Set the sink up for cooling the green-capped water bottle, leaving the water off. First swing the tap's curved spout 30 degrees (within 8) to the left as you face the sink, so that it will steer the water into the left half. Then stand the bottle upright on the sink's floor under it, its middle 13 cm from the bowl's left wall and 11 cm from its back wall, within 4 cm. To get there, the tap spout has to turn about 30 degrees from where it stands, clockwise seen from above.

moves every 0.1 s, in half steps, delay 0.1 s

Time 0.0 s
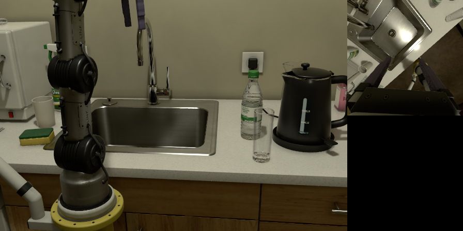C520 R470529507504600504552501415080e445498443

hold
R499504506501498498500
R496512514506494494500
R495522525509490492500
R492530534513486489500
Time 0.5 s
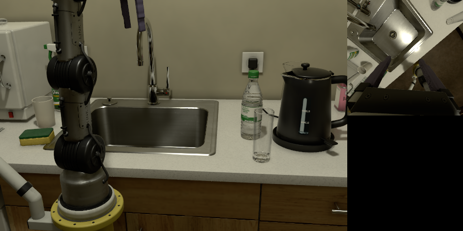C520 R470531509507600507555502416080e444498442

R490538545515482486500
R488540549517480482500
R489542551518478480500
R487540550520478481500
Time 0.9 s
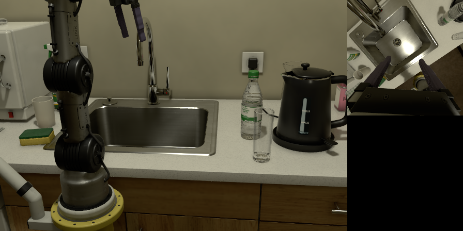C520 R468540519517597519566504425080e442498439

R486542552519478483500
R486542552519480483500
R486540552519480483500
R487540550519478483500
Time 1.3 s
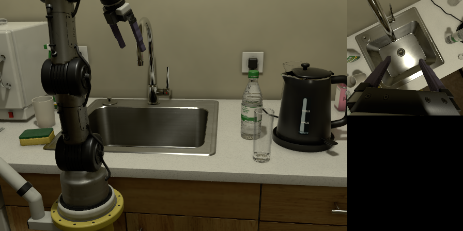C520 R465549531525590536578503437080e442498436

R489536547519480483500
R489532542517484487500
R490526533513486489500
R493518524509490492500
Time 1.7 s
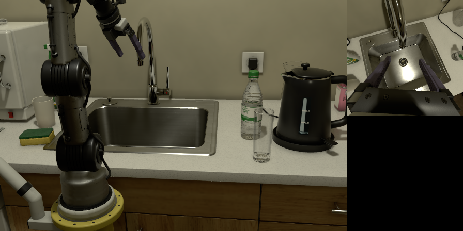C520 R462557541529581551586501449080e441499436

R496510514505494496500
hold
hold
R500500500500500500470
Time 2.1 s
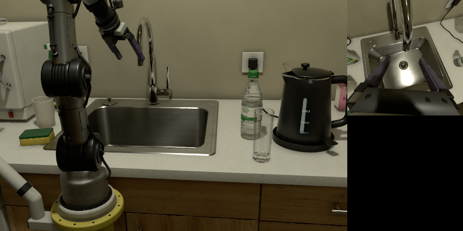C520 R462559543529579554588500452080e441499437

R506506510
R512510523
R518516536
R523520544
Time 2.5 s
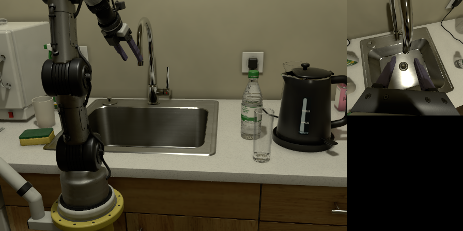C520 R463560547529579554588500452050e442499440

R522522545
R522522543
R518516533
R512512523
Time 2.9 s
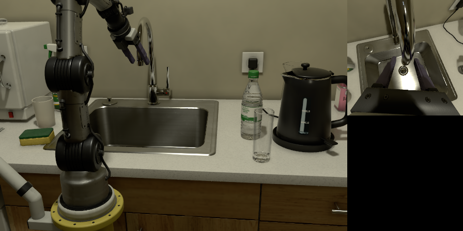C520 R468565556529579554588500452050e443500450

hold
hold
R500498500
hold
R500500500500500500469
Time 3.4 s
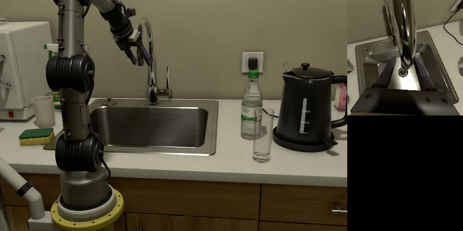C520 R469566558529579554588500452050e443501453

hold
hold
hold
hold
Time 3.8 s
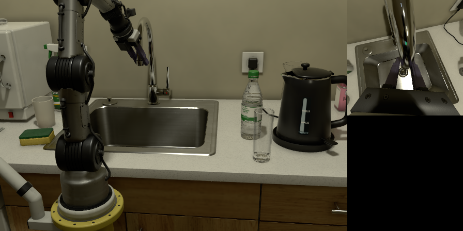C520 R469566558529579554588500452023e443501453

hold
R499500502500500500494
R490500501
R479500504
R468500507501500498500
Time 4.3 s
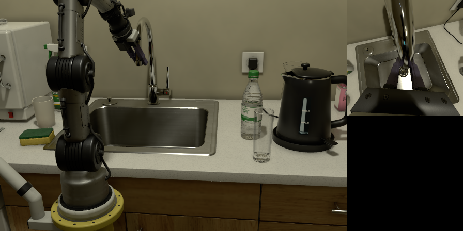C520 R468566558530579554588500452023e443501453

R462500510501500498500
R456500512500500500500
R454500515500500500500
R452500519500502500500
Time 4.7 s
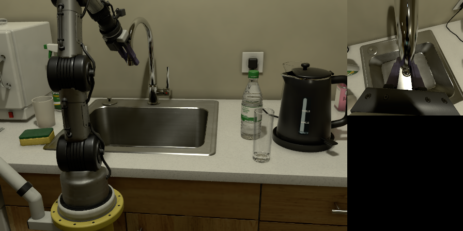C520 R460566560531578554587500450022e441501455

R453500521
R457500522500500500500
R464500523
R471500518500500500500
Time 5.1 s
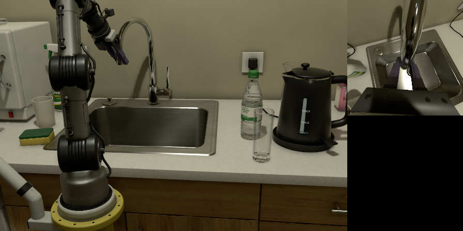C520 R450566565532578553585500448023e439503460

R479500516
R488500509
hold
hold
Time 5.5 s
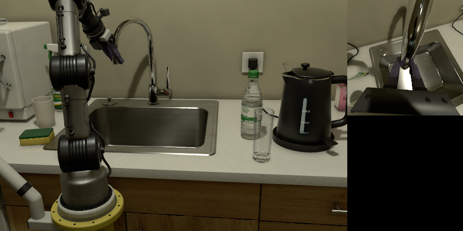C520 R447566567533578553585500447023e437504463

R500500500500498500540
R500500500500498500540
R500500500500498500540
R500500500500498500540
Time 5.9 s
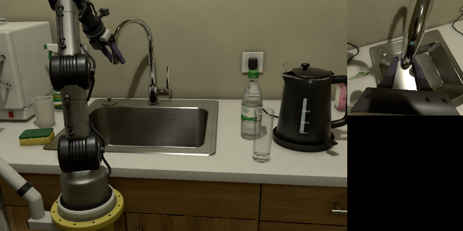C520 R447566567533578553585500448044e437504463

R500500500500500500528
hold
hold
hold
R499500497
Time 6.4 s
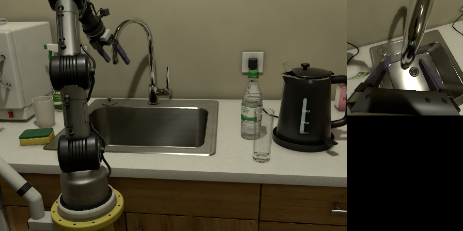C520 R447566567533578553585500448080e437504463

R493494484
R483486469
R481476450500502500500
R489472431500504500500
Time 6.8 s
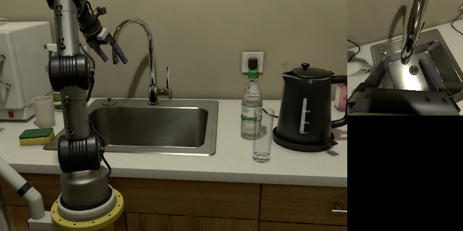C520 R444564563533578553585500448080e437503460

R518476425500508500500
R551486428500514500500
R576496440500518500500
R589502450498518499500
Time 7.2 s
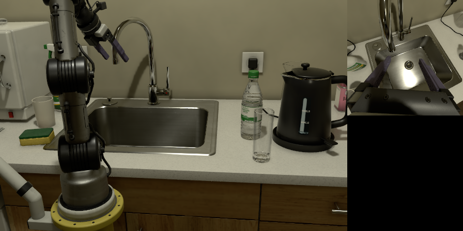C520 R451559547537578551581500441080e439500445

R595504456498518499500
R596504458500520500500
R594506457500520500500
R594506457498518499500
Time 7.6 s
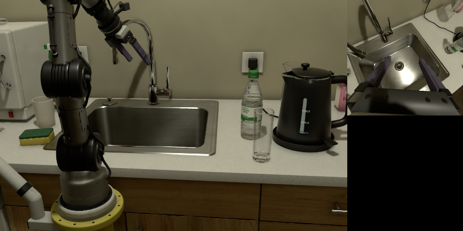C520 R471560537543578545572501430080e441499437

R595504456499518497500
R595504456501520498500
R595504456500520500500
R596506458498518499500
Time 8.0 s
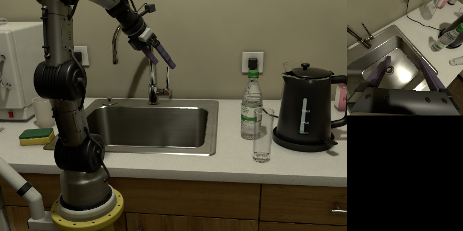C520 R492562527549578539561500421080e441499434

R596506458499518497500
R595504456501520498500
R595504456501520498500
R594504457499518497500
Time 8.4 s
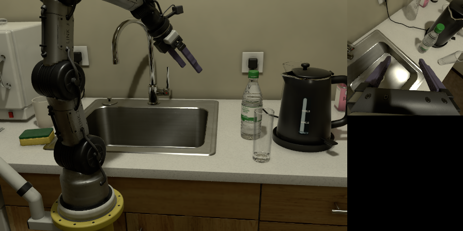C520 R513563517554578532550501413080e442499436

R594504457499518497500
R593506459500518500500
R587510465500516500500
R575514474499514497500
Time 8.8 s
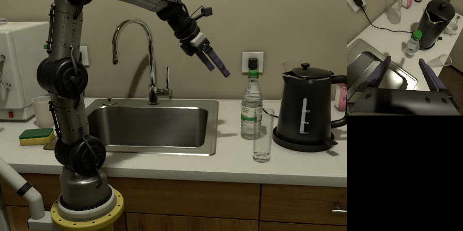C520 R534564508558578524538500407080e447500441

R554518487499508497500
R533518498
R517512503500502500500
hold
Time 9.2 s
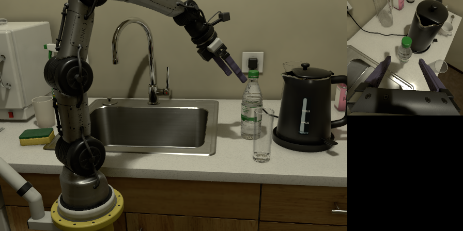C520 R544568506560577521533500406080e453501445

R500500500
hold
R500502500
R508514502
R519530507
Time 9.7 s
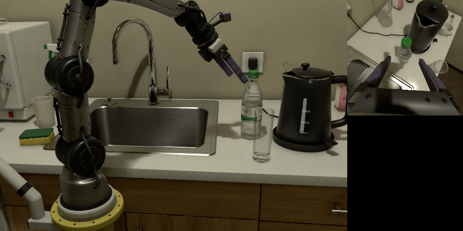C520 R544568506560577521533500405080e454501446

R531548511
R536560514
R540564514
R540562514
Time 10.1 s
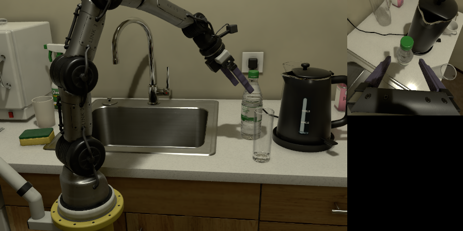C520 R550578508560578520532500405080e461503451

R534552513
R531540511
R525532510
R519524507
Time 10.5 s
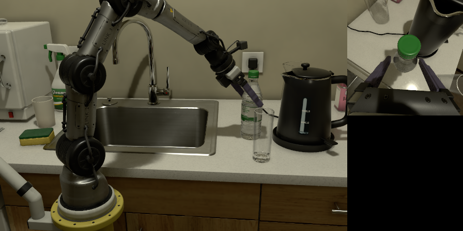C520 R558589511560577521532500405080e470508457

R511512504
hold
hold
hold
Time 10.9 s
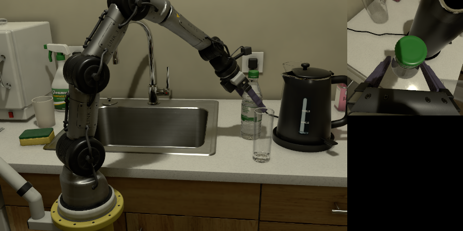C520 R561593512560577521533500405080e473510459

R500500500500500500460
R500500500500500500460
R500500500500500500460
R500500500500500500490
R500494500500500500490
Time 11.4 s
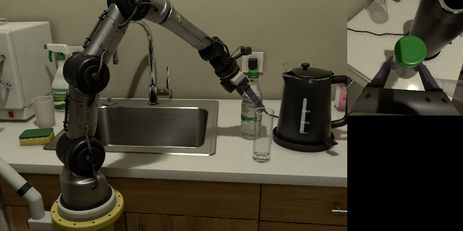C520 R561593512560577521533500405063e473510459

R498480499500500500490
R496462502
R493448505
R488452505
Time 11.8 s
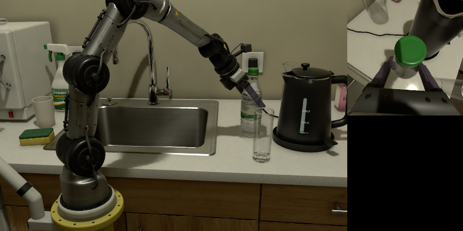C520 R561589512560578520532500405063e472509458

R486460504
R491476504
R496488502
hold
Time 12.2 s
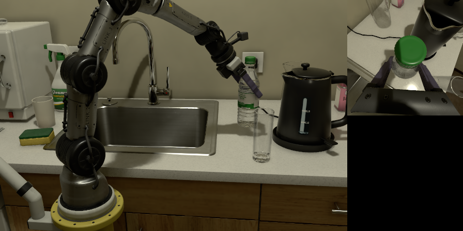C520 R558582512560577521533500405063e468507456

hold
R483496509501496498500
R463496520500490500500
R442498533500486500500
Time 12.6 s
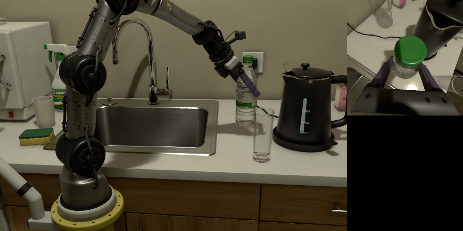C520 R556582514560577522535500406063e467506456

R427498543500482500500
R415498548500478500500
R408498551500478500500
R407498553500478500500
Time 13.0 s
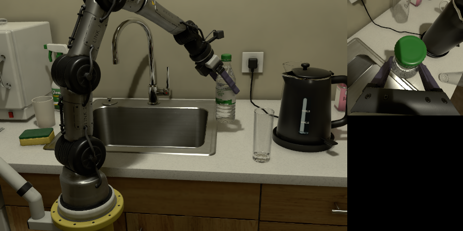C520 R539582523556577530548500412063e460504455

R406500552500476500500
R407506550500476500500
R408514548501476503500
R407526545501476503500
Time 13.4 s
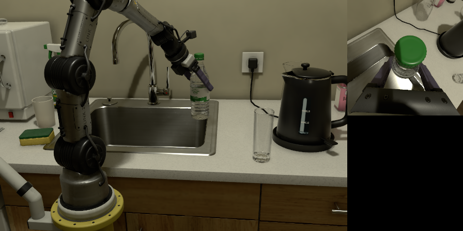C520 R519583535550577540562499422063e453503454

R409534542500478500500
R411546534500478500500
R415554532500478500500
R420560527500480500500
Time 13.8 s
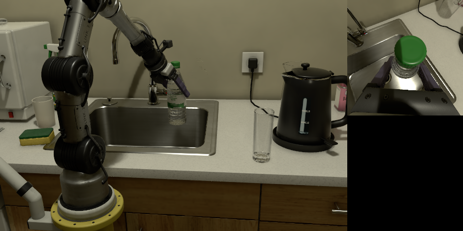C520 R499592544543577548575500434063e450504456

R421564526499480502500
R422566524499480502500
R422566524500480500500
R422562527500480500500
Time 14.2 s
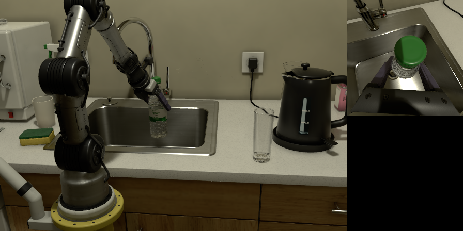C520 R482606550535577553584499445063e448510461

R424558528499482502500
R425552530499482502500
R424546535502482501500
R427540539502482501500
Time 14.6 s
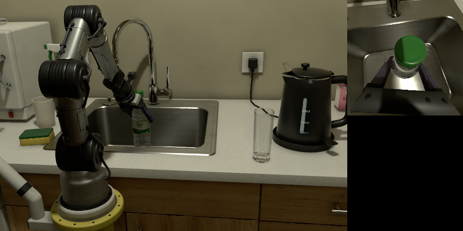C520 R465619557527577557591500458063e444520467

R429534540500482500500
R430530541500482500500
R438530540500484500500
R455534530500488500500
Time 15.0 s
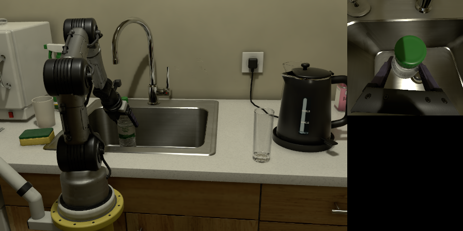C520 R449627566519577561595500470063e440528474

R474534517
R490530506499498502500
R497520501
R501510498
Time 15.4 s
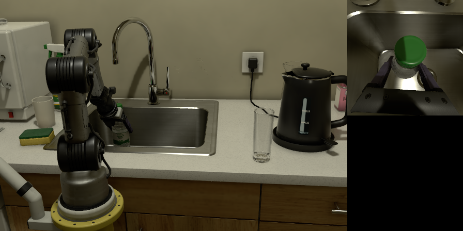C520 R444635569516577561597500474063e438535479

hold
hold
R501504498500500500517
hold
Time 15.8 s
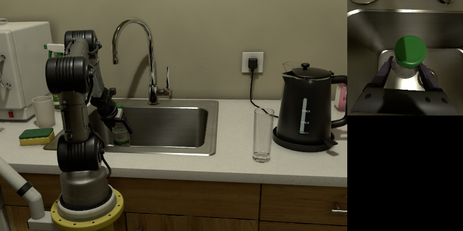C520 R444635569516577562597500474063e438536479

hold
hold
R499500497
R496490486
R493480473
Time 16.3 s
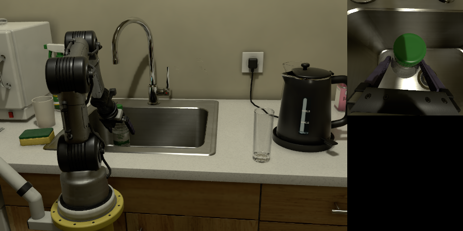C520 R444636569516577562597500474080e438536479

R489466459
R487458446
R486450441
R484448440498498499500
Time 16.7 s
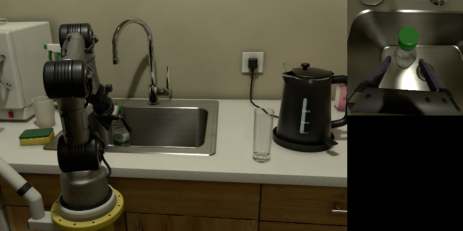C520 R442629561516577562597500474080e438530470

R485440443497498501500
R485432445496498500500
R485424450495496501500
R488422454495496501500
